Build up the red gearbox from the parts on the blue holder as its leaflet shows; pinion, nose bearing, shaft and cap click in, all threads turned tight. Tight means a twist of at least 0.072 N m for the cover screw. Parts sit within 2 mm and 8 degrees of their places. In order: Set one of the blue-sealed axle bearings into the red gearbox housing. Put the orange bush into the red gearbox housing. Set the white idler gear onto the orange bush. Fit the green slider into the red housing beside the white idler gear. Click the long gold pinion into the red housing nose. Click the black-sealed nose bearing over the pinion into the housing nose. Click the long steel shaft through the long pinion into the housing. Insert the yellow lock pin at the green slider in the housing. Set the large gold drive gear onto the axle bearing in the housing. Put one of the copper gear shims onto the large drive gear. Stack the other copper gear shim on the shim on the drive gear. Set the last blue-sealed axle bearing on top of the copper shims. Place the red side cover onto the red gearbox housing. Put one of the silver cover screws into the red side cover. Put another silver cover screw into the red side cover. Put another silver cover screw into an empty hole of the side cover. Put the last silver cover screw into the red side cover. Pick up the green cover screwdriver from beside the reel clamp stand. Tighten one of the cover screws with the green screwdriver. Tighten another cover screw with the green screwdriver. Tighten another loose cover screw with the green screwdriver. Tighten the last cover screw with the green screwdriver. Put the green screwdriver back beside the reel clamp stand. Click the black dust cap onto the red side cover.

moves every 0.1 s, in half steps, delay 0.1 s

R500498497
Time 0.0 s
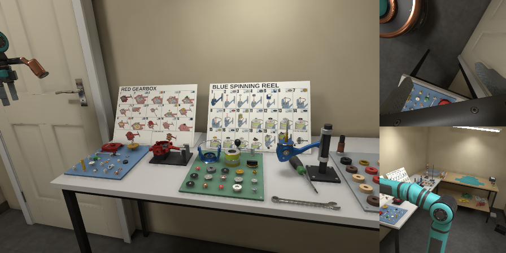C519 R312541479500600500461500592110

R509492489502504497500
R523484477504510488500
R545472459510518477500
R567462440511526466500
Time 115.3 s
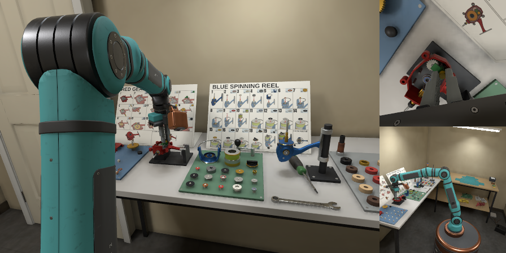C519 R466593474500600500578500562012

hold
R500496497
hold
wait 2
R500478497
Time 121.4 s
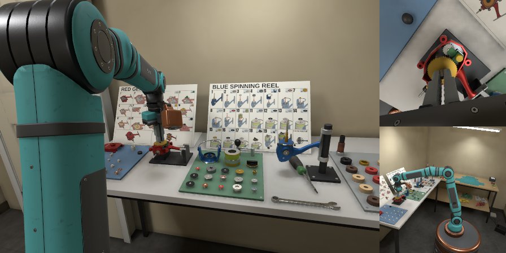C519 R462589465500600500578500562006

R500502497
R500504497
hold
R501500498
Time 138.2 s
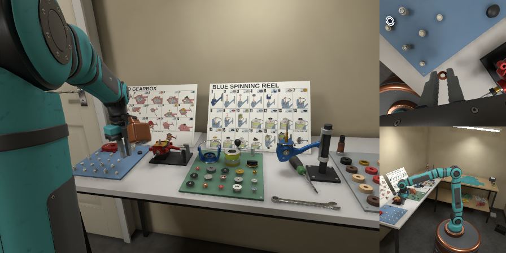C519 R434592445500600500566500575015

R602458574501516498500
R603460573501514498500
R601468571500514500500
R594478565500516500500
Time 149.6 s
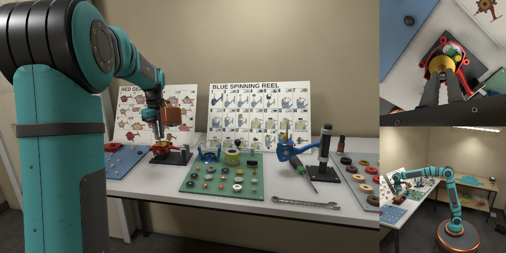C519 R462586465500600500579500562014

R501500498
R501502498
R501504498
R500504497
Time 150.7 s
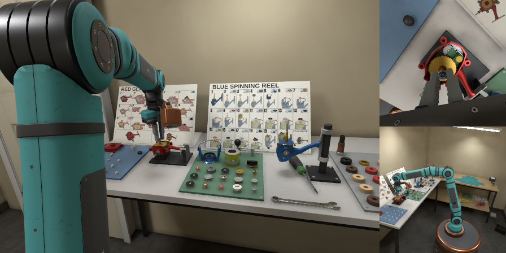C519 R462588465500600500579500562014

R501532498
R501536498
R501538498
R501536498
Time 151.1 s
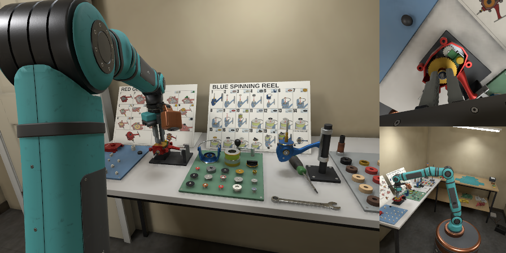C519 R462591465500600501579500562014

R501528498
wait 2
R501514498
R501510498
R501504498
R501500498
R501498498
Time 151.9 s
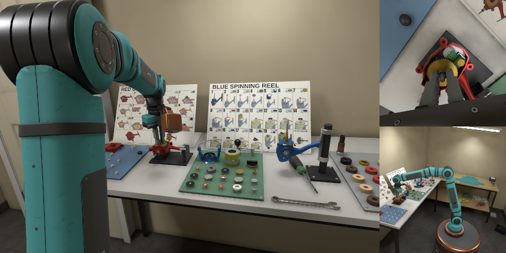C519 R462592465500600500579500562014

R501498498500500500510
R501498498500500500508
hold
hold
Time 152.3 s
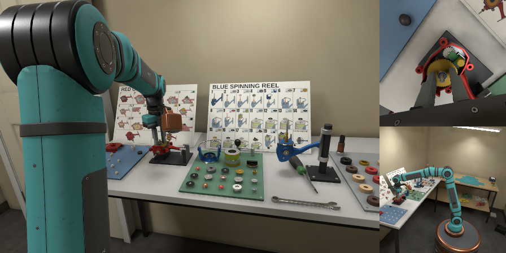C519 R462593466500600500579500562023

hold
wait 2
R500474497
R500452497500498500500
R500438497500488500500
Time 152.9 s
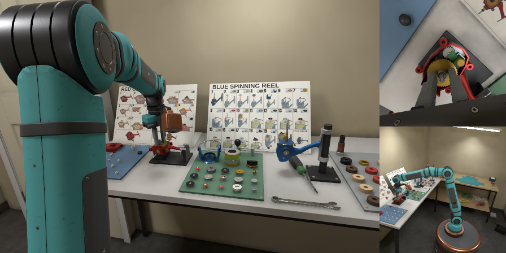C519 R462592466500600500579500562022

R496438499500472500500
R485448506500446500500
R469456514500422500500
R445460525500406500500
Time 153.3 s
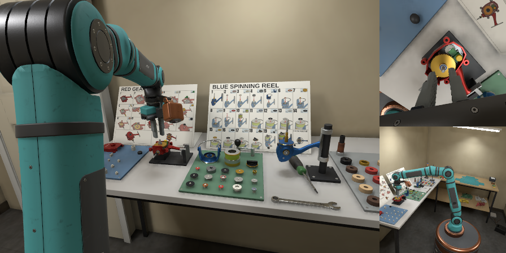C519 R461583466500600500570500571022

R422460535500398500510
R406462543500398500500
R398462547502398501500
R399466545502398501500
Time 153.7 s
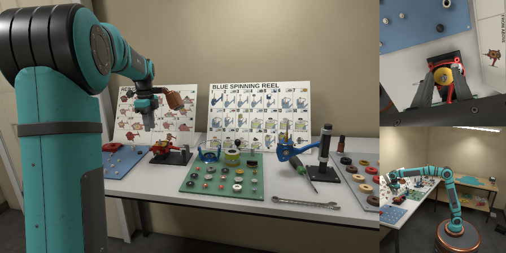C519 R450577471500600499524501597032

R403470543502396501500
R410470541502396501500
R412472541502396501500
R412472541500396500500
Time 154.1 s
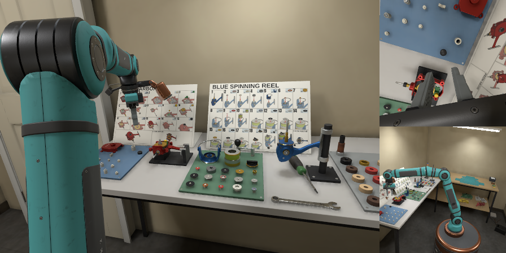C519 R435572479501600500467501595032

R412472541500396500500
R414476539500394500500
R416478539500394503500
R422486535500394503500
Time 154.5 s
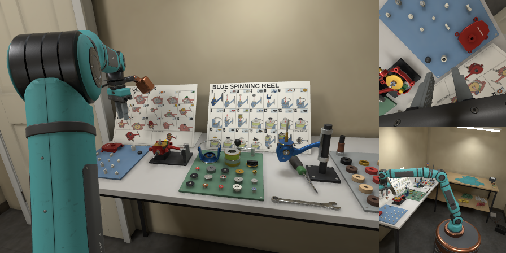C519 R421568486501600500421501561032

R430496532500396503500
R438508528502396501500
R446520524502396501500
R455534518500396500500
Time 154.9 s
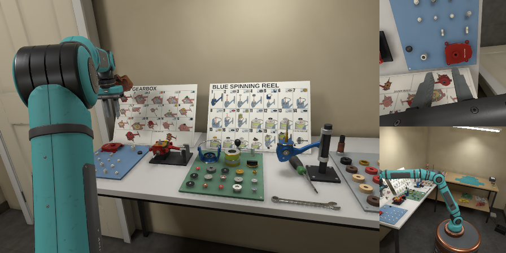C519 R409567491501600500400501507032

R463546515499396502500
R474560510499396502500
R484570508500396503500
R490580503502396501500
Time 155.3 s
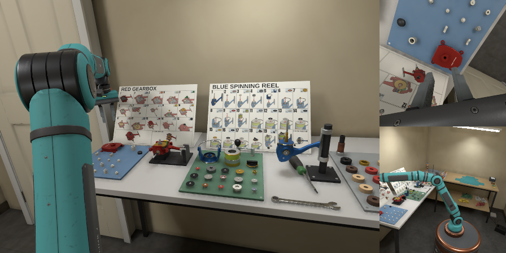C519 R402574495501600500412500452032

R494584501502402501500
R498580499500420500500
R500572497500444500500
R502562497500468500500
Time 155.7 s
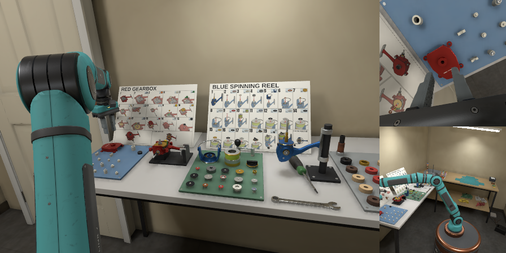C519 R401588495500600500450500413032

R502554497500484500500
R501536498
R501520498
hold
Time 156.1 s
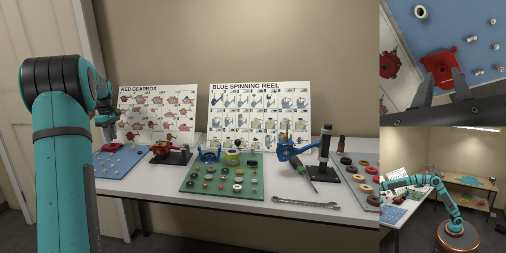C519 R401597495501600500463500407032

hold
hold
R501504498
R501512498
R501520498
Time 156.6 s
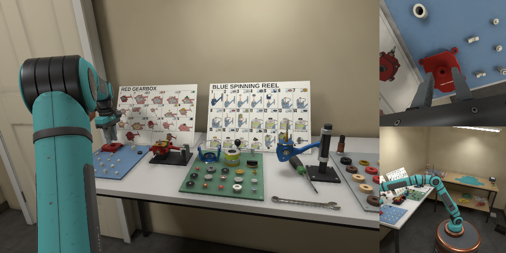C519 R401598495501600500463500407032

R501520498
R501514498
R501508498
hold
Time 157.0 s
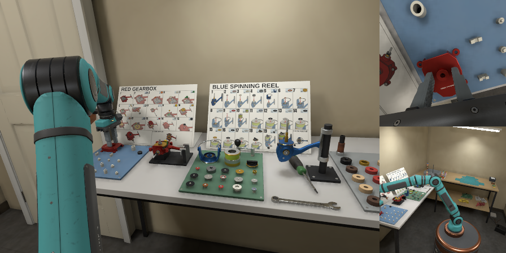C519 R401602495501600500463500407032

hold
R500498497500500500492
hold
R500496497500500500492
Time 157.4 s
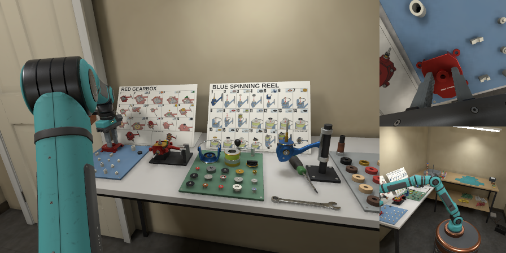C519 R401603495501600500463500407026

hold
R501496498500500500492
hold
hold
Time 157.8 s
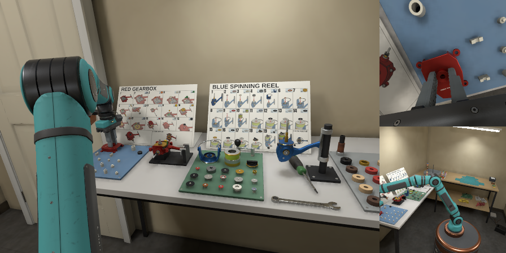C519 R401603495501600500463500407021

hold
R502474497
R504452495502504501500
R516430489500524500500
R534422483500548500500
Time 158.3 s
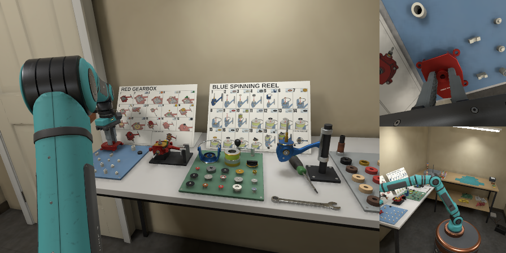C519 R401599495501600500462500408021

R565424469500564500500
R590430456500570500500
R611438445500570500500
R620446441500568500500
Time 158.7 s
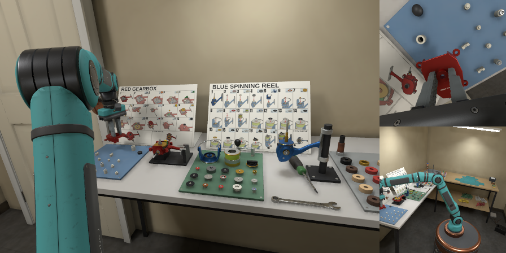C519 R411588490500600500434500425021

R624454439500570500500
R625454438501572498500
R625456438501574498500
R628456437500574497500
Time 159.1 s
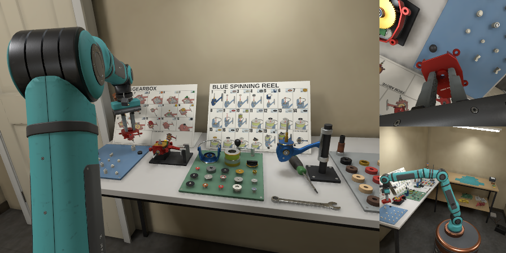C519 R430581481500600500410500457021

R628460437498572499500
R625466438498572499500
R615488443500576500500
R599510451500580500500
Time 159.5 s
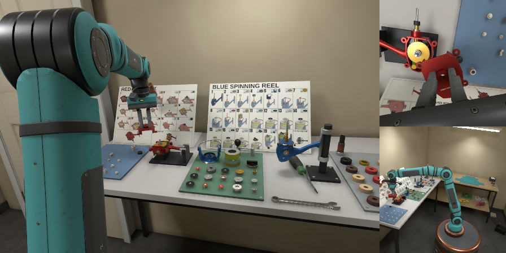C519 R450575471500600499400500496021

R571530464500570500500
R542538479500556497500
R519530489500534497500
hold
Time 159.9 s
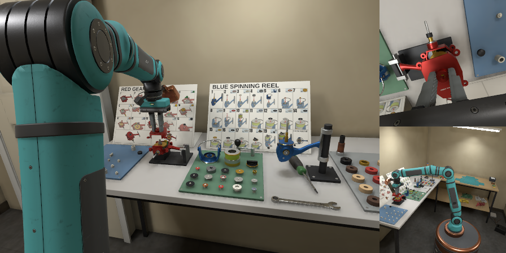C519 R461580466500600499406500533021

hold
hold
hold
hold
R500506497
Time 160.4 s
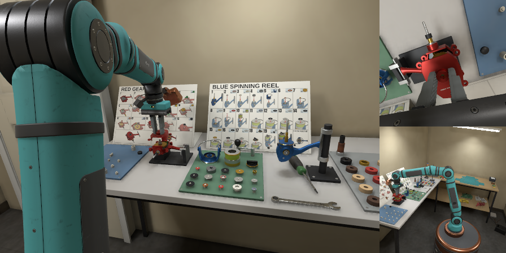C519 R461581466500600499407501537021

R500514497502500501500
R500522497
R501524496
R501522496
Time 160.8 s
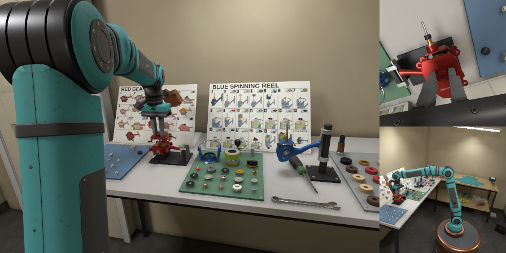C519 R461584466500600500407500537021

R500516497
R501510498
hold
R501500498
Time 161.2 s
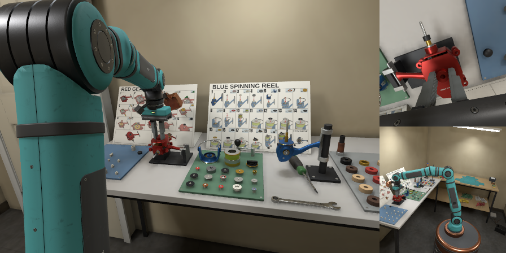C519 R461587465500600500407500537021

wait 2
R501506498
R501514498
R501518498
R500516497
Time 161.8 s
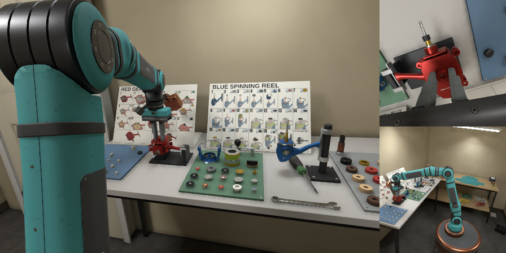C519 R461587466500600500407500537021

hold
hold
R501502498
hold
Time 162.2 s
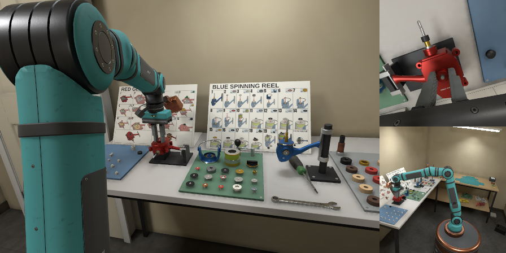C519 R461590465500600500407500537021

hold
R501500498
R501498498
hold
R501498498500500500510
R501498498500500500509
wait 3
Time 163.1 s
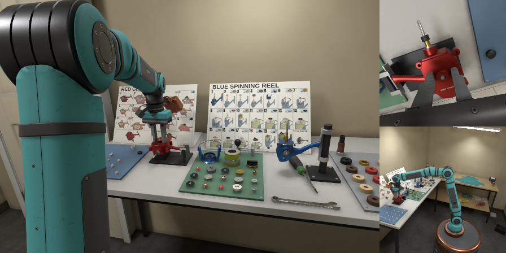C519 R461590466500600500407500537030

hold
R500474497500504500500
R493454492500512500500
R462448478500530500500
R428460459500546500500
